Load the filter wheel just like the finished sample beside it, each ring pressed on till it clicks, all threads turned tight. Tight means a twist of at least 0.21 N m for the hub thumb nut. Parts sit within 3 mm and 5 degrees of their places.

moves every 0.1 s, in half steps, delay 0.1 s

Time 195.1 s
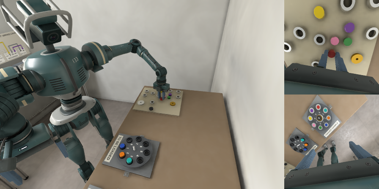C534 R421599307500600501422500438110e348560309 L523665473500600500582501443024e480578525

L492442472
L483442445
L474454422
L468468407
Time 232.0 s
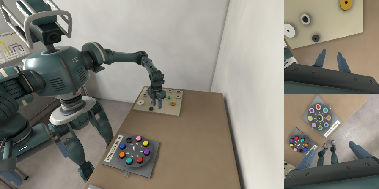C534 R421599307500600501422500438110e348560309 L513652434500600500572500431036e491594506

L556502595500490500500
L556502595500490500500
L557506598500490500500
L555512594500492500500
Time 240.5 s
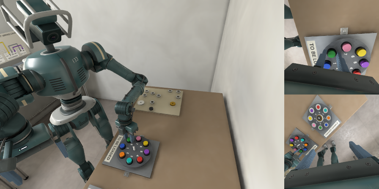C534 R421599307500600501422500438110e348560309 L469661379499600500582501443032e487614451

L519462544
L529470568e526480566
L535482586
L541488595
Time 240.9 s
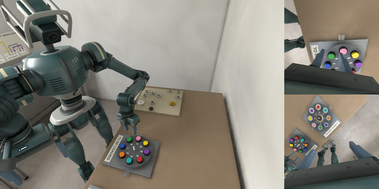C534 R421599307500600501422500438110e348560309 L473654387500600500582500443045e491611459

L540494600
L540498600
L541500601
L540500600
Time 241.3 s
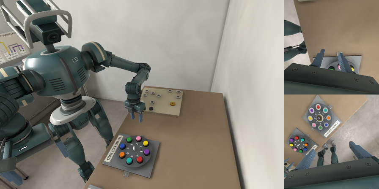C534 R421599307500600501422500438110e348560309 L481652408500600500582500443045e494606481

L541500598
L541500598
L541502601
L541502601
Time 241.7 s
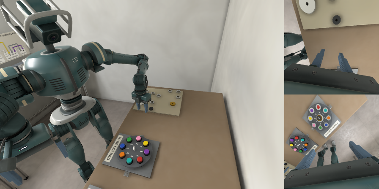C534 R421599307500600501422500438110e348560309 L491652431499600500582500443045e489594509

L541504601
L541508598
L539514594
L535522586
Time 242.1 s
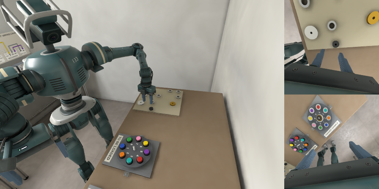C534 R421599307500600501422500438110e348560309 L498653450499600500582501443045e483582521

L530530571
L522540552
L513538531
L506532515
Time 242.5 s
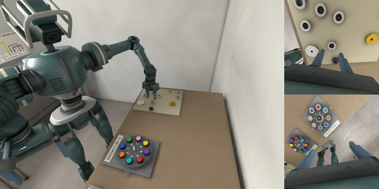C534 R421599307500600501422500438110e348560309 L504659465499600500582501443045e478573528

L503520505
hold
hold
hold
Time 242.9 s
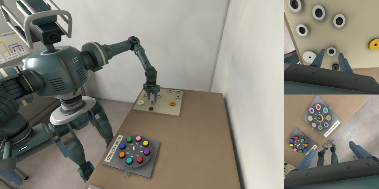C534 R421599307500600501422500438110e348560309 L505663467499600500582501443045e478574527

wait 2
L500510500
L498520499
L498524499
L500522500
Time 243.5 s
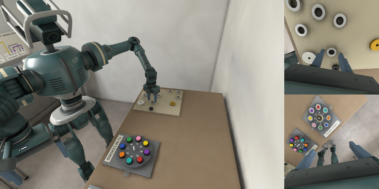C534 R421599307500600501422500438110e348560309 L505665467499600500582501443045e478575527

L500516500
L500510500
hold
hold
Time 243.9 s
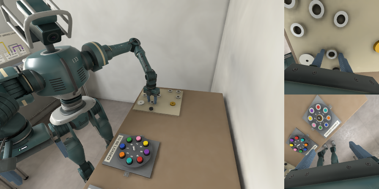C534 R421599307500600501422500438110e348560309 L505669467499600500582501443045e479577526

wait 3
L500500500500498500477
hold
L500500500500500500500
hold
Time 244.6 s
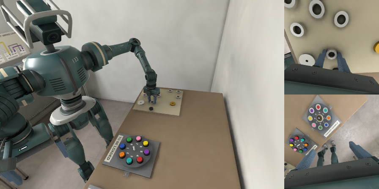C534 R421599307500600501422500438110e348560309 L505669467499600500582501443033e479577526

hold
hold
L500494500
L500482500
L500466497
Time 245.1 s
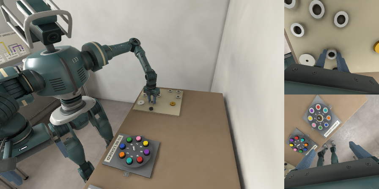C534 R421599307500600501422500438110e348560309 L505667467499600500582501443032e479576527

L496452492
L488442474
L477442450
L466452425
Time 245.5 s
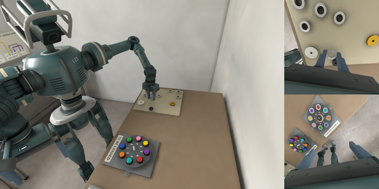C534 R421599308500600500422500438110e348560309 L503658463500600500582500443032e478574528

L459468412
L457482405e541568441
L456492402
L456496399
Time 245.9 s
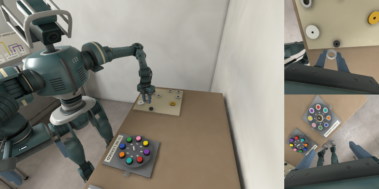C534 R421599308500600500422500438110e348560309 L495652444499600500582501443032e484584520

L453498399
L453500399
L455500401
L456500399
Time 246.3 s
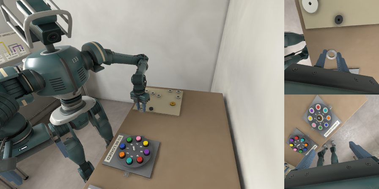C534 R421599307500600500422500438110e348560309 L485651423499600500582501443032e491599501

L456500399
L453500399
L453500399
L455500401
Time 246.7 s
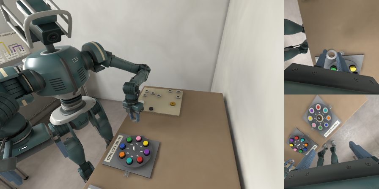C534 R421599307500600500422500438110e348560309 L476651402499600501582501443032e493608477

L455502401e487504393
L455504404e490484399
L458508409e484484406
L464512421e477494421
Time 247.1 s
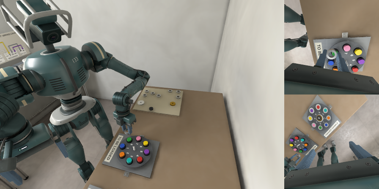C534 R421599307500600500422500438110e348560309 L467652382500600501582501443032e491609454

L471518435
L480520455
L489520475
L496516489
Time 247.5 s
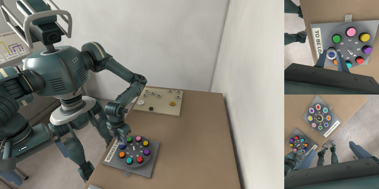C534 R421599307500600501422500438110e348560309 L461656370500600501582501443032e486609440

hold
L500502500
hold
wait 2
L500504500
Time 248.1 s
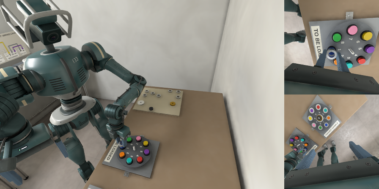C534 R421599307500600501422500438110e348560309 L461657369500600500582501443032e485610440

L500508500
L499512502
L499512502
L500512500
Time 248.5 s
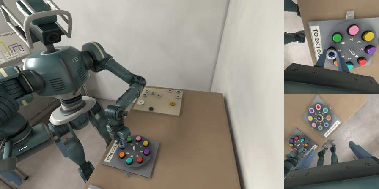C534 R421599307500600501422500438110e348560309 L461659369500600500582501443032e485611440

L500512500
L500512500
L500510500
hold
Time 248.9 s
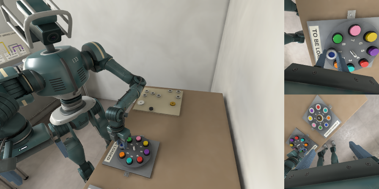C534 R421599307500600501422500438110e348560309 L461661369499600500582501443032e484612440

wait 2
L500508500
L500512500
L500516500
L500520500
hold
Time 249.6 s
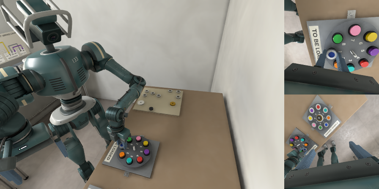C534 R421599308500600500422500438110e348560309 L461662369500600500582500443032e484612440

hold
L498512499
L498504499
L498500499
L498496499
hold
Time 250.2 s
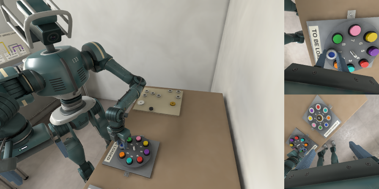C534 R421599307500600501422500438110e348560309 L461662369500600500582500443032e484612440

L498494499
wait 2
L498494499500500500510
L498494499500500500508
hold
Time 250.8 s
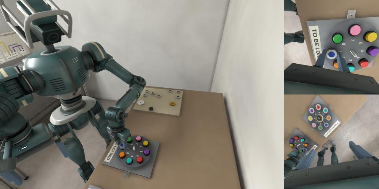C534 R421599307500600501422500438110e348560309 L461661369500600500582500443039e484612440

hold
L502496501
L502484501
L503472513500500500505
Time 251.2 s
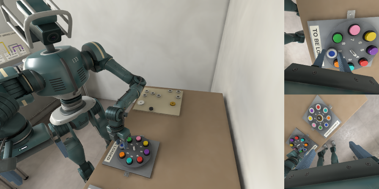C534 R421599307500600501422500438110e348560309 L461660369500600500582500443040e484611440

L507466532
L514468558
L521476582
L525488598
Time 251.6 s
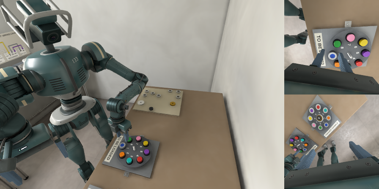C534 R421599307500600501422500438110e348560309 L463653377500600500582500443045e488609445

L527494605
L528498611
L528500611
L528500611
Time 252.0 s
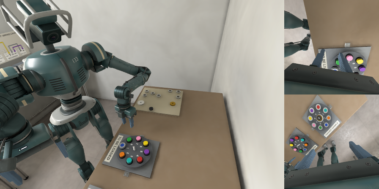C534 R421599307500600501422500438110e348560309 L468652399500600500582500443045e493608466

L528500608
L526502610
L528502611
L528500611
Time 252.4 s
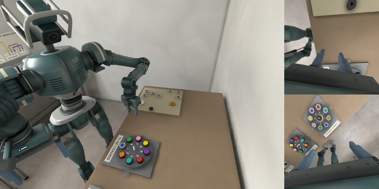C534 R421599307500600501422500438110e348560309 L474652422500600500582500443045e493602492

L528500608
L528500608
L528502608
L526500610
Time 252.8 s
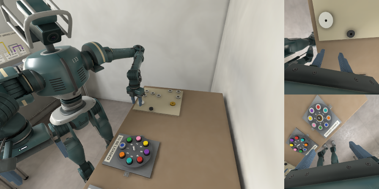C534 R421599307500600501422500438110e348560309 L480652445500600500582500443045e486587517

L528500608
L529502609
L529506609e430414541
L527514605
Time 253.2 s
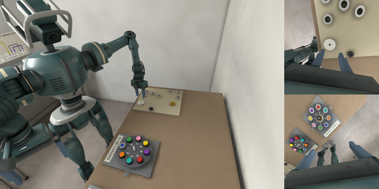C534 R421599307500600501422500438110e348560309 L486652468500600500582500443045e472565532

L525522598
L521530585
L517538561
L511538537
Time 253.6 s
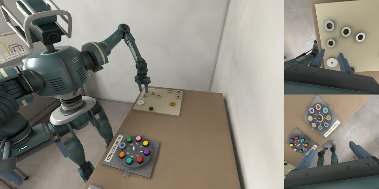C534 R421599307500600501422500438110e348560309 L491657487500600500582500443045e462553536

L505532519
L501522506
hold
L500502500
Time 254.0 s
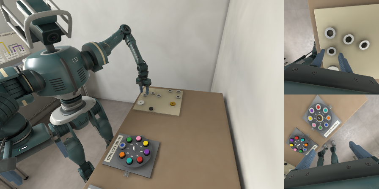C534 R421599307500600501422500438110e348560309 L492663491500600500582501443045e463554535

hold
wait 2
L500510500
L502520501
L502524501
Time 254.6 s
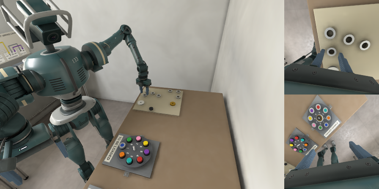C534 R421599307500600501422500438110e348560309 L491665491500600500582501443045e464555535

L500522500
L500516500
L500510500
hold
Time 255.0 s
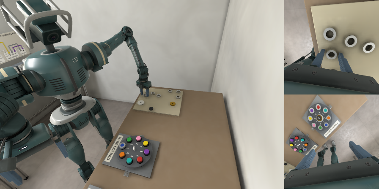C534 R421599307500600501422500438110e348560309 L492669491500600500582501443045e466558535

hold
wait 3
L500500500500500500477
hold
hold
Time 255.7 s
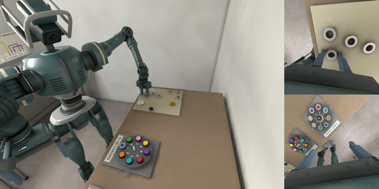C534 R421599307500600501422500438110e348560309 L492669491500600500582501443036e466558535

hold
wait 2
L500494500
L500480500
L498462496
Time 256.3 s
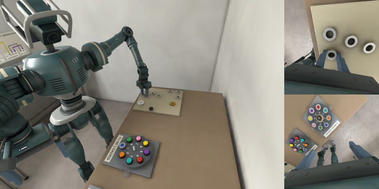C534 R421599307500600501422500438110e348560309 L492669491500600500582501443032e466558535

L496446489
L491442467
L487444437
L480456414
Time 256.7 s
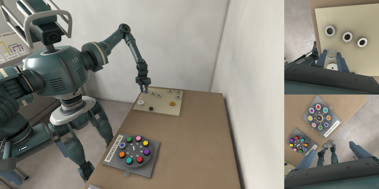C534 R421599308500600500422500438110e348560309 L491659488500600500582500443032e462553536

L477470399
L475484392
L476494387
L476498387
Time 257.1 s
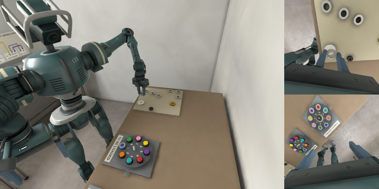C534 R421599307500600500422500438110e348560309 L486652468500600501582501443032e470562533

L476500387
L475500389e565602411
L475500389e558592398
L476500387
